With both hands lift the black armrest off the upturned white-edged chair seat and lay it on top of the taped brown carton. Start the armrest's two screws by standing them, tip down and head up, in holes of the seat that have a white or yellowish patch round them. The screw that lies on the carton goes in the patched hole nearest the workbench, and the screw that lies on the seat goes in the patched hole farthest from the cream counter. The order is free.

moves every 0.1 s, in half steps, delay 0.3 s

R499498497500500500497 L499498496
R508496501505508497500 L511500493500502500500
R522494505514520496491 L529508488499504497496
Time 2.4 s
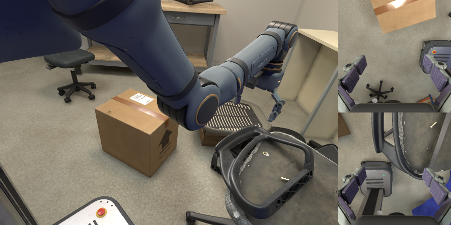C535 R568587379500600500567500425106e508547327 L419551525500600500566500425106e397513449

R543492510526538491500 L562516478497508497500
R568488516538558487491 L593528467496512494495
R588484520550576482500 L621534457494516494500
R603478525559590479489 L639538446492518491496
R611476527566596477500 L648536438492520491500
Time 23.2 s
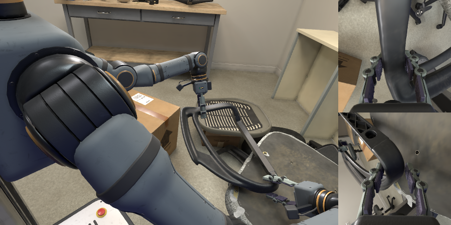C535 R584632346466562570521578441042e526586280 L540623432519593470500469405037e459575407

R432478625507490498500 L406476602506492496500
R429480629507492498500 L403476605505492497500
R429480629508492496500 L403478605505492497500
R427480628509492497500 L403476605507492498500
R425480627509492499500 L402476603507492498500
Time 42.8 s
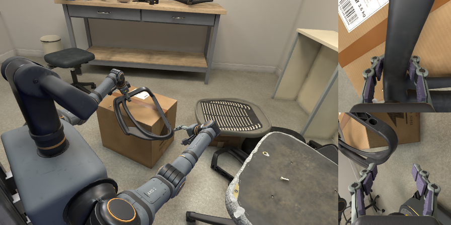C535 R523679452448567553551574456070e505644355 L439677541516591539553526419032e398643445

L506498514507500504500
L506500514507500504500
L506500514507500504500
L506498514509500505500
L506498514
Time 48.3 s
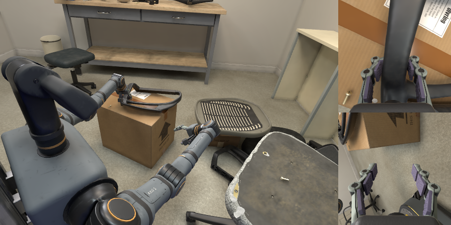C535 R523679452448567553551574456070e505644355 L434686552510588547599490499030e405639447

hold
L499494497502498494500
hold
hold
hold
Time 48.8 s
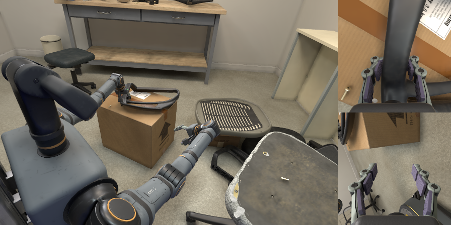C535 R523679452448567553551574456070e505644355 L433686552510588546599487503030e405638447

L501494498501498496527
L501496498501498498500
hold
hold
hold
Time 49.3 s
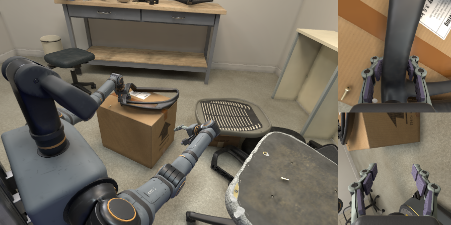C535 R523679452448567553551574456070e505644355 L432685552511588546599486504034e404639447

hold
hold
L499484491
L495466482
L486438470500498500497
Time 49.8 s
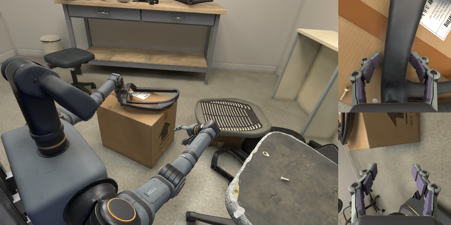C535 R523679452448567553551574456070e505644355 L433686552511588546599486504066e404638447

L477412459501496498481
L445406470500480487500
L404414490499456470465
L371440515500434456500
L352466530500424448470
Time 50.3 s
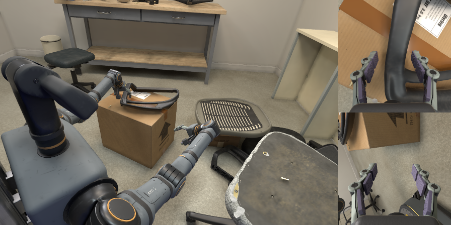C535 R523679452448567553551574456070e505644355 L430676548511588547599485506064e398641446

L350496536502422448500
L356520538506424449483
L367542535509428452500
L378558534512432456488
L400566529512444464500
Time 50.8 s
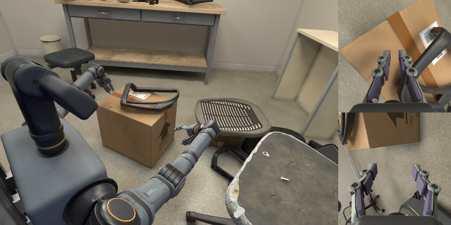C535 R523679452448567553551574456070e505644355 L405668552514584553578458546015e377634445

L428570523508460475500
L455572515504476487500
L480574510
L494572506
L503564505502500501500
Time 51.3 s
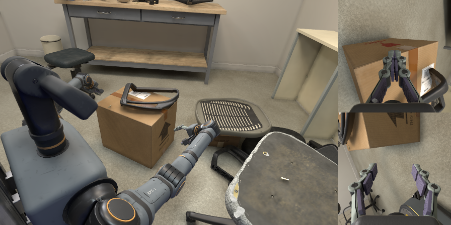C535 R523679452448567553551574456070e505644355 L384681558512577563541439567000e368632441

L506548502
hold
hold
hold
hold
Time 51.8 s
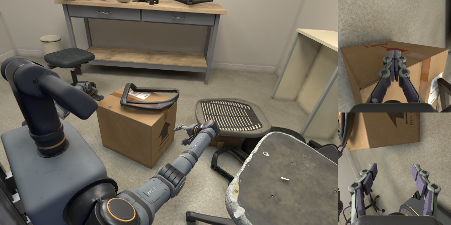C535 R523679452448567553551574456070e505644355 L383694560512576563538438568000e377638443

hold
hold
hold
L502496494
L504494493
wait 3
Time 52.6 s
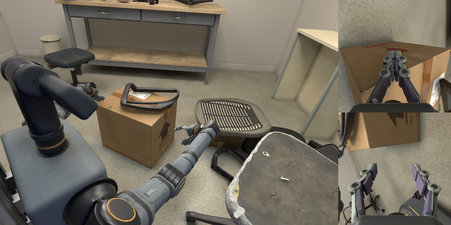C535 R523679452448567553551574456070e505644355 L383695560511576564538438568000e376638443

hold
L504500493496500501500
L509504490491500501500
L512504483487498500500
L512504476487498502500
L510500470485498501500
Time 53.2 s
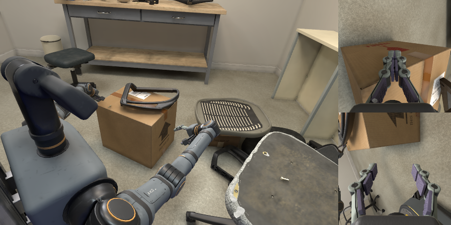C535 R523679452448567553551574456070e505644355 L384695559511577563538438569000e376638443

L510500463484498503500
L513500458483496501500
L518502456485496501500
R501498498 L518500456485496501500
R501498496 L522500457485498501500
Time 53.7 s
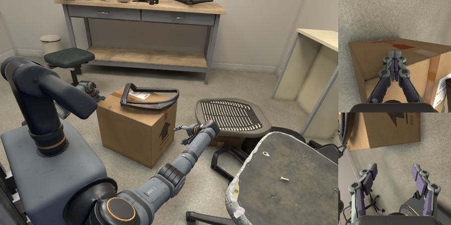C535 R522679452448567553551574456070e505644355 L385695555509583555538446575000e376638443

L525500455483498501500
L526500458483498501500
R501498498 L524500457483496501500
R498498499 L520500456483496501500
L518500456483496501500
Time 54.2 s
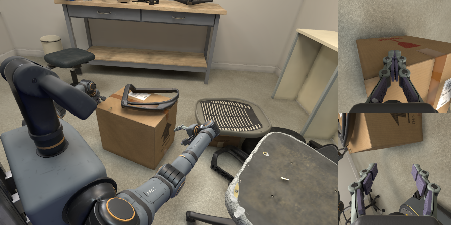C535 R523679452448567553551574456070e506644355 L387696547506589545537456582000e371638440

L518500456483496501500
L520500458485496501500
R501498498 L520500458485496501500
L522500459485496501500
L521500461485498501500
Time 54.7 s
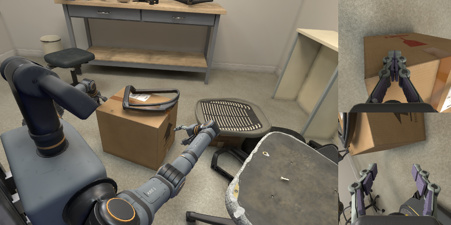C535 R522679452448567553551574456070e505644355 L388696540504593536536465587000e369637440

L519500466487498500500
L517498472490498499500
hold
L515498486
L513498492
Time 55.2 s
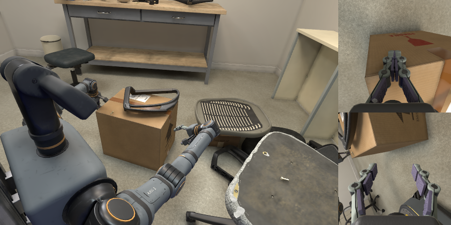C535 R523679452448567553551574456070e506644355 L390696533502596527534474591000e367637439

hold
hold
L498496499500500500500
L487490502500500500506
L484472505
L486450504500500500509
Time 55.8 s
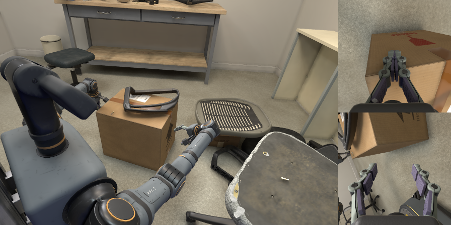C535 R523679452448567553551574456070e506644355 L390697532502597525533476591000e367636439

R498496499 L496422501500504500500
R498496499 L503404490497514501503
L521414473492542506500
L541438457484572510503
L562464444482598511500
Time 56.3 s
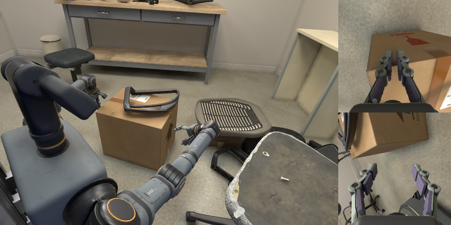C535 R523679452448567553551574456070e506644355 L389687533502597525536476590011e365631440

L574480440482612511503
L587488438484618510500
L595494438487620508503
L592496441488618511500
L580500446487616515500
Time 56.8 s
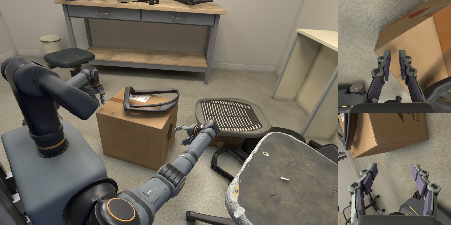C535 R523679452448567553551574456070e506644355 L400679523506599512583488555017e367631441

L559504454485606514500
L538510460483592513500
L519520473486564510500
L510530482492536506503
L503526490
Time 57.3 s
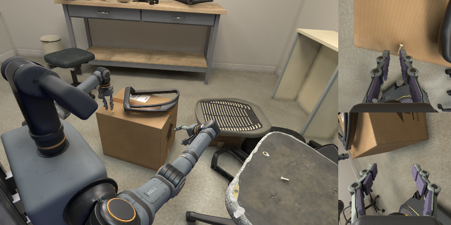C535 R523679452448567553551574456070e506644355 L414679514503600500599497489020e376638443

hold
hold
hold
hold
hold
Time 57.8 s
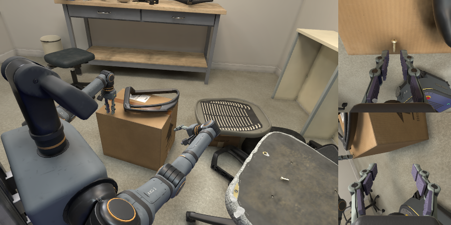C535 R523679452448567553551574456070e506644355 L416684512498600495595500468023e382642443

hold
hold
hold
L498498499
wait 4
L502500501
L501506503502502501500
L502510501
L502510501
L501510498
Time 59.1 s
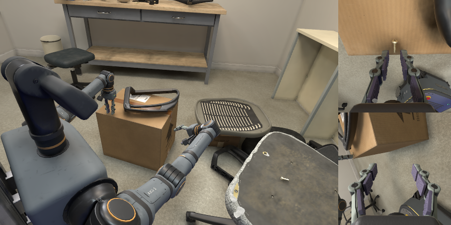C535 R523679452448567553551574456070e506644355 L416684512498600495595500468023e382642443

L501510498
L499512497
L499512497
L498512499
L499498497
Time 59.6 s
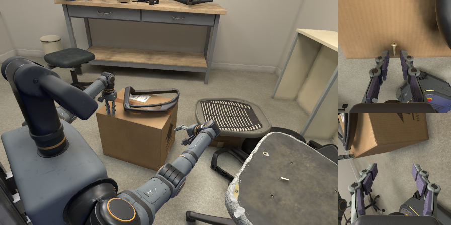C535 R523679452448567553551574456070e506644355 L416687512498600495594500467023e383643442

hold
hold
hold
hold
hold
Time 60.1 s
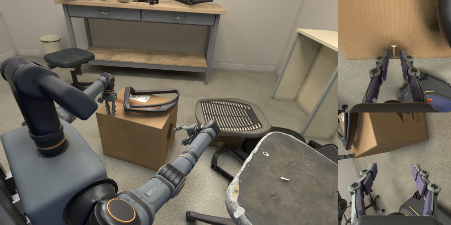C535 R523679452448567553551574456070e506644355 L416687512498600496594500467023e383643442

L499498497500500500490
L500496500500500500490
L500496500500500500490
L500496500500500500480
hold
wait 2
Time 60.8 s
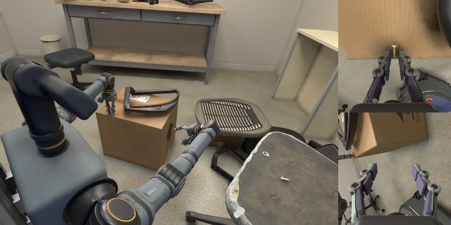C535 R523679452448567553551574456070e506644355 L416687512498600495594500467013e383643442

hold
hold
hold
hold
hold
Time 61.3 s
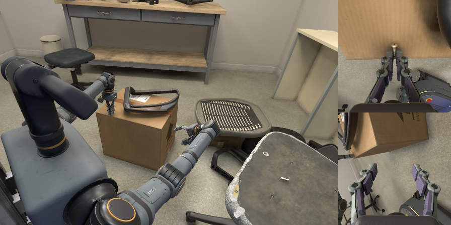C535 R523679452448567553551574456070e506644355 L416687512498600495594500467004e383643442

R499496497 L499496497
R499490497e502490501 L499490497e502494501
R499480497e502480501 L499480497e502484501
R501468498e502466501 L501468498e503472499
R501458498e502456501 L501458498e504462499
R501448498e502448501 L501448498e504452501
R499438497e501442503 L499436497e504446501
R499430497e501440503 L499430497e501442503
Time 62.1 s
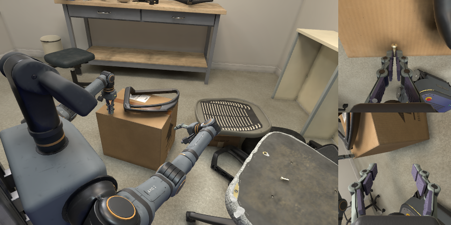C535 R523675452448567553551574456070e506640355 L416683512498600495594500467004e383640442

R499432497e501440503 L499432497e504442501
R499438497e502440501 L501438498e504444501
R499438497e502440501 L501438498e504444501
R499442497e502440501 L501440498e504444501
R499440497e502440501 L499440497e504444501
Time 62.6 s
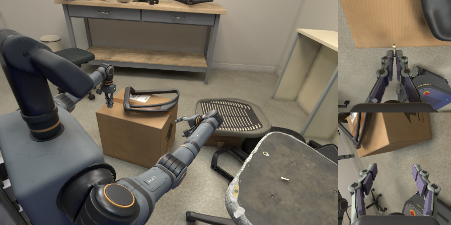C535 R523662452448567553551574456070e505629355 L416671512498600495594500467004e383628442

R499440497e502440501 L499438497e504444501
R499442497e502440501 L499440497e504446501
R499444497e502440501 L499442497e504446499
R499442497e502440501 L501442498e504446499
R499442497e502440501 L501442498e504446499
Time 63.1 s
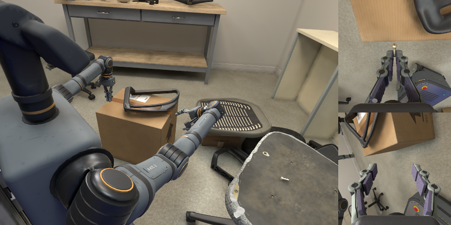C535 R523652452448567553551574456070e505620355 L416661512498600495594500467004e383619443

R501442498e502440501 L501444498e504446499
R501442498e502440501 L499440497e504446501
R501442498e502440501 L499442497e504446501
R499442497e502440501 L499440497e504446501
R499444497e502440501 L499444496e504446499
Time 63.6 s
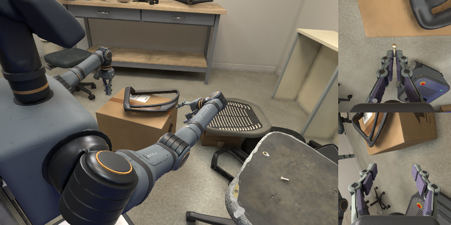C535 R523641452448567553551574456070e505609355 L416650512498600495594500467004e383608443

R499444497e502440501 L499444496e504446499
R499444496e502440501 L499444497e504446499
R499440496e502440501 L501440498e506444502
R499440496e502438501 L501440498e506444502
R499440497e502438501 L501438498e506444502
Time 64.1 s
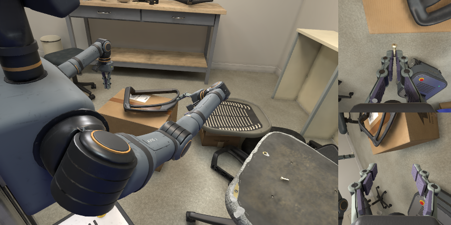C535 R523630452448567553551574456070e505598355 L416639512498600495594500467004e382597442

R499442497e504438501 L499440497e504444501
R499440497e504438501 L499440497e504444501
R499442497e504438501 L499444497e504446499
R499450497e502440501 L499450496e504448499
R499460497e502448501 L499460496e505458497
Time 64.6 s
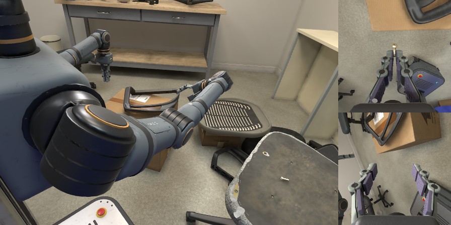C535 R523618452448567553551574456070e505585355 L416626512498600495594500467004e382584442

R499474497e504462501 L499472496e504470499
R501484496
hold
L501494498
hold
